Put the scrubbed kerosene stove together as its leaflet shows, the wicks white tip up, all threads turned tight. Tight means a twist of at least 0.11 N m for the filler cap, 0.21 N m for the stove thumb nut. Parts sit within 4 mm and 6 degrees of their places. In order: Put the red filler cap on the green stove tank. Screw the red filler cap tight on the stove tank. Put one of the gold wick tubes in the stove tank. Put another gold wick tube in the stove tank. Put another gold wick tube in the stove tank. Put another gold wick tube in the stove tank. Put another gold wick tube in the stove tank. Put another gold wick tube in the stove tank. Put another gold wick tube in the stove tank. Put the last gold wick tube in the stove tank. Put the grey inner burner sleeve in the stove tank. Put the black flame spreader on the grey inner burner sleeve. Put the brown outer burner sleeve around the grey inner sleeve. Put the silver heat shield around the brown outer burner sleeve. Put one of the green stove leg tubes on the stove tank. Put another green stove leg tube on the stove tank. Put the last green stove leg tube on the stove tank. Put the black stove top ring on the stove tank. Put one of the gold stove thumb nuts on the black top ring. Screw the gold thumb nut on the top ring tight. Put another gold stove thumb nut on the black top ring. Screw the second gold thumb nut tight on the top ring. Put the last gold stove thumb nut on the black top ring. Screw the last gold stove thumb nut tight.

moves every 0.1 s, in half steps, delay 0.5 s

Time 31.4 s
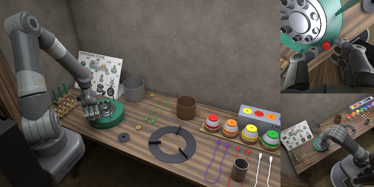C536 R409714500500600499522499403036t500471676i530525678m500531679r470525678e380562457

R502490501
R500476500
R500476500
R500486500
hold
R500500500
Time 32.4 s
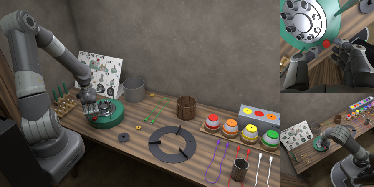C536 R410710500500600499522499402031t500472676i530525678m500526678r470525678e379559454

Rt500471507i500539506m500530506r500542505
Rt500449503i500571495m500545503r500574493
Rt500446497i500573483m500553497r500579477
Rt500463495i500549481m500538494r500556475
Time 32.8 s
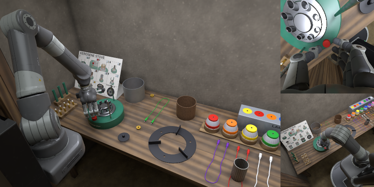C536 R410709500500600499522499403031t500472676i530525678m500526678r470525678e379559454

Rt500481495i500523487m500520495
Rt500489496i500516489r500511491
Rt500494497i500512490
R500498500t500501499i500509493m500497500r500502498
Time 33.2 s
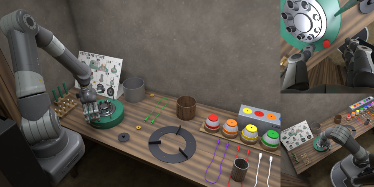C536 R410710500500600499522499403101t500437682i530580682m500561684r470583681e379559454

R500478500t500511499m500488500
R500450500500496500500t500511500
R496422500500490500500t500510499m500490499
R492406503500484500500t500508499m500490499
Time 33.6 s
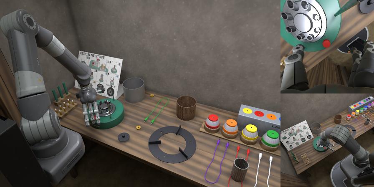C536 R410710500500600499522499403152t500411677i530616664m500590678r470623659e379559454

R488398505498478499500t500507500m500489500
R482396509498474499500t500506500m500488500
R471400512500468500500t500507500m500488500
R461406516500462500500t500507500m500488500
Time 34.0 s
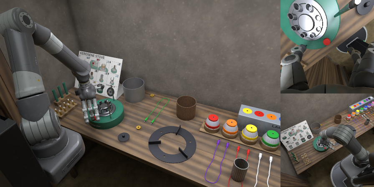C536 R409702500500600499525499403136t500419676i530625657m500578679r470625657e379556450

R444420526498454499500t500508499m500488500
R426440535498446499500t500508499m500488500
R412472541500444500500t500509500m500488500
R405504542499444502500t500509500m500488500
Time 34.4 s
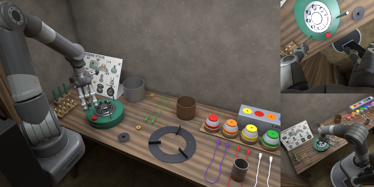C536 R406679502500600500541500409114t500427676i530625657m500565678r470625657e380547433

R408532541499448502500t500510500m500488500
R413550539500452500500t500510500m500488500
R419562535500456500500t500510500m500488500
R426570532501460503500t500511500m500495500
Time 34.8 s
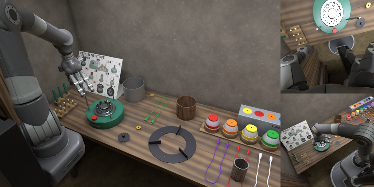C536 R393664508501600500571499430091t500436676i530625657m500550678r470625657e383543424

R431578530501460503500t500512500m500495500
R436582528502460501500t500512500
R439586527502460501500t500512500
R444588526501460503500t500508500
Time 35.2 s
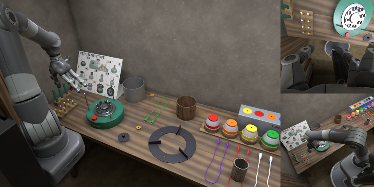C536 R375669515501600499591499458069t500445676i530625657m500537678r470625657e375547432

R451590522501460503500t500504499i500499501m500492498r500498502
R457590519504462502500t500503500i500500499m500499500r500500501
R466584514504470502500t500504499i500499500m500495499r500499501
R478574512501480503500t500510498i500497502m500489497r500496504
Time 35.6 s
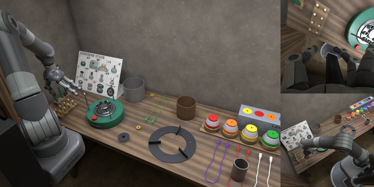C536 R358688523501600499600498492047t500459676i530625657m500529678r470625657e367556445

R490558506t500501500i500503497m500501500r500500499
R496544503502498501500t500501501i500505496m500506502
R498524499i500505496m500509502
R500510500i500505496
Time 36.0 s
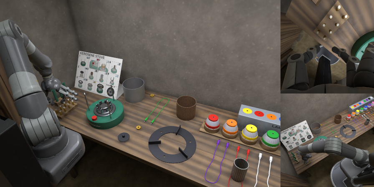C536 R347707527501600499598499522037t500466676i530623659m500526677r470625657e361568457

R503504499i500504496r500501500
Ri500503497
Ri500503497
Ri500504496
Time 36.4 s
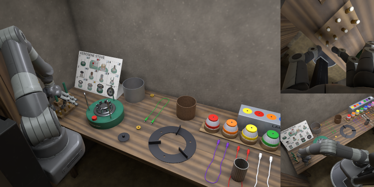C536 R345719528501600499596500528033t500469676i530620661m500526678r470623658e358576464

hold
hold
Ri500503497
R500498500
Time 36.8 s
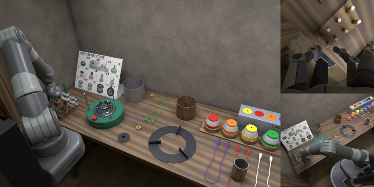C536 R345720528500600500596500528036t500469676i530622660m500528678r470626656e358577464

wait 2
Ri500503497
hold
R500512500t500505500i500504496m500495500
R501530503
R500538504t500505500
R499532502t500505500m500495500
R501518498t500505500
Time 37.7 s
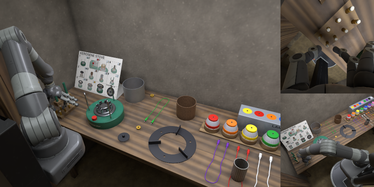C536 R345719528500600500596500528036t500469676i530621660m500529678r470625657e358577464

Rt500505500m500495500
R500502500t500505500m500495500
Rt500505500m500495500
R500500500t500505500m500495500
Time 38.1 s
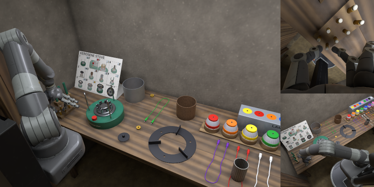C536 R345724529500600500596500528027t500474676i530620661m500524678r470625657e358580466

Rt500505500m500495500
Rt500505500m500495500
Rt500502499i500504496m500497499
Rt500504498i500502498m500493497r500498502
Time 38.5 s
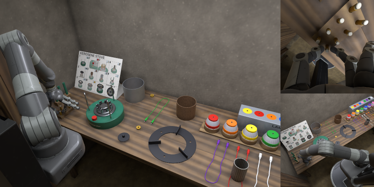C536 R345727529500600500596500528016t500479676i530620661m500519678r470624657e357581467

Rt500507496i500498502m500488494r500493506
Ri500494504r500491508
R500490500t500508497i500493505m500488495r500491507
R500472500i500493505r500491507
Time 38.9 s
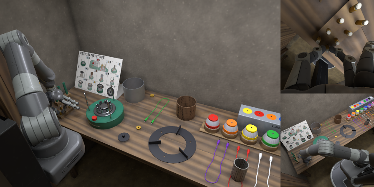C536 R345727529500600500596500528008t500483676i530620661m500515679r470625657e357581467

R500454500501498498500i500492505r500494504
R503444499i500492505r500497502
R513428497500492500500i500493504
R526412497500482500500i500493504r500497502
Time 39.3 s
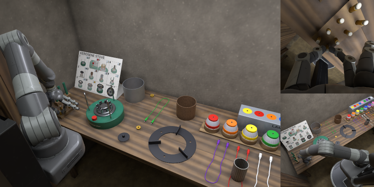C536 R345727529500600500596500528006t500484675i530617664m500514678r470619662e357581467

R541402498501474498500
R551404497499470497500i500495502
R560412497498470499500
R570418495498470499500i500497501
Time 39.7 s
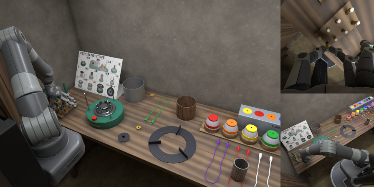C536 R345718529501600500596499528006t500484676i530607671m500514678r470609670e358576463

R577424494499470497500i500496501
R583428495499470497500
R589438496499470497500
R597448495498468499500
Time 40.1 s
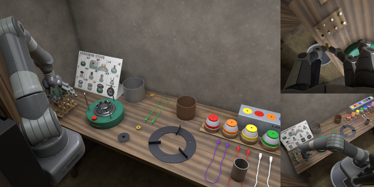C536 R352700528501600502591498542006t500484676i530601674m500514678r470607671e367563454

R602462493500466500500
R604480494501464498500
R602506493501462498500
R597536495501460498500
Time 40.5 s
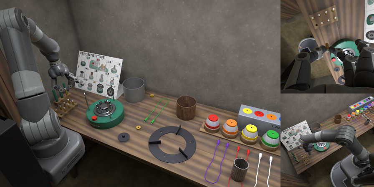C536 R367682527502600502578497562006t500484676i530595676m500514678r470606671e378554446

R581564496499462497500
R557584498501466498500
R535592497503474499500
R520586497503484499500
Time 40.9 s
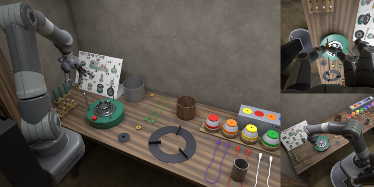C536 R392671526502600503557496582006t500484676i530594676m500514678r470606671e389549440

R510570498501492498500
R503554499
R498536499
R498518499502500501500
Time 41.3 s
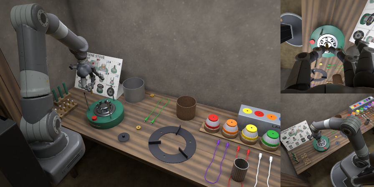C536 R408681525502600504535496594006t500484676i530594676m500514678r470606671e396553447

hold
hold
hold
R498504499
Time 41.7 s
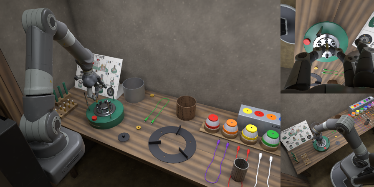C536 R412699525502600504524495597006t500484676i530594676m500514678r470606671e399559455

R497506496
R497512496
R498518499
R500522500
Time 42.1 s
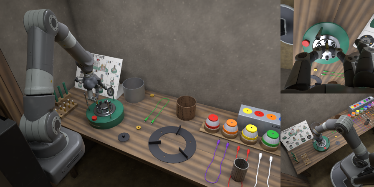C536 R412702525501600505524495597006t500484676i530594676m500514678r470606671e400560456

R500522500
R500518500
R500514500
R500508500
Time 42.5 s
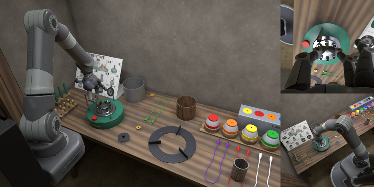C536 R411704525501600505524495597006t500484676i530594676m500514678r470606671e399560457

hold
hold
R500502500t500506498m500491497
Rt500502499m500497499
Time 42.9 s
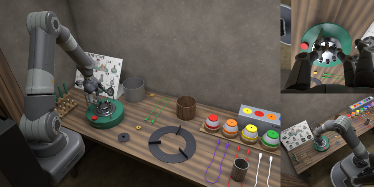C536 R411707525501600505524495597006t500484676i530594676m500514678r470606671e400562459

Rt500499500m500501500
Rt500498500m500502500
Rt500497500m500503500
Rt500496500m500504500
Rt500494500i500513493m500505500r500509494
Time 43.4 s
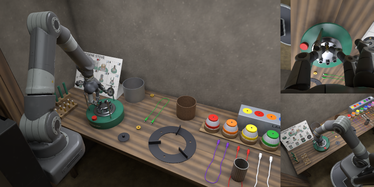C536 R411709525501600505524495597007t500484676i530594676m500514678r470606671e400563460

Rt500494500i500522488m500504500r500510493
Rt500496500m500503500
Ri500513492r500506496
Ri500511492r500505496
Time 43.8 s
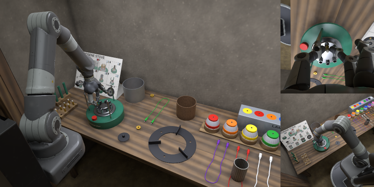C536 R411709525501600505524495597012t500482676i530594676m500517678r470606671e400563460

Rr500506495
Ri500505495r500507494
Ri500502498
R500494500t500494500i500502498m500506500r500504497
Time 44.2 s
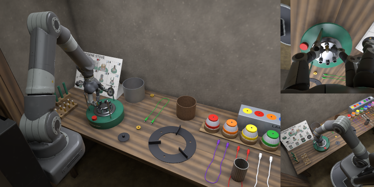C536 R411709525501600505524495597022t500476676i530614665m500522678r470615665e400563460

R500472500498500499500i500503497
R498444499498498499500i500504496
R491420500500492500500i500504496
R479408503497484501500i500503497
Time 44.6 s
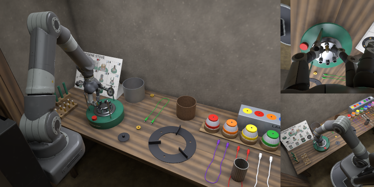C536 R411709525501600505524495597023t500476676i530622659m500522678r470622659e400563460

R462408505497474501500t500499500
R443418507497466501500
R424432509498464499500
R411450511498464499500i500503497
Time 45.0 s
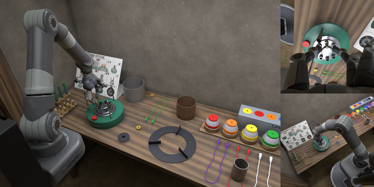C536 R411700525502600505522495597034t500470676i530621660m500528678r470624658e399560456

R402470513497464501500
R399486514497464501500
R397502513498464499500i500503497e465512516
R395514512498466499500
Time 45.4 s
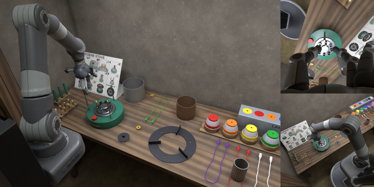C536 R401681526500600504501496600035t500469676i530620661m500528678r470623658e397552446

R397528513500468500500i500503497
R404540512499468502500i500503497
R410552510499468502500i500503497
R416562511500468500500
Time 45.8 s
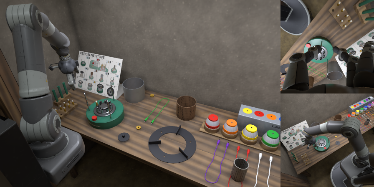C536 R379675529500600503474497596035t500469676i530619662m500528678r470623658e392551444

R424572509500468500500i500505496
R434580507500470500500i500506495
R447588507500470500500
R459590506502472501500i500505496
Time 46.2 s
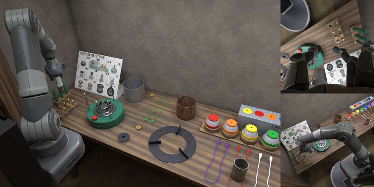C536 R357682531499600501450499587035t500469676i530616664m500528678r470623658e384556451

R474584503502482501500i500505496
R488570501502490501500i500505496
R497554501500494500500i500503497
R500540500
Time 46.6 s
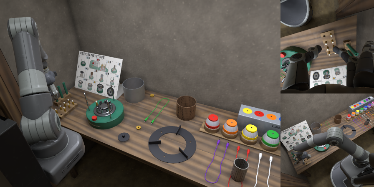C536 R341698533500600500431500573036t500469676i530618663m500528678r470623658e377566462

R500522500
R501508498
hold
hold
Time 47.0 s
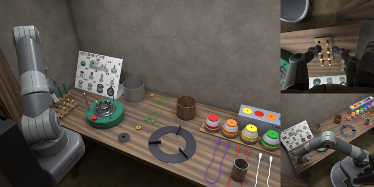C536 R336715533500600500422500563036t500469676i530623659m500528678r470623658e372578470

hold
R502520501t500505500m500495500
R501538503
R501538503t500505500m500495500
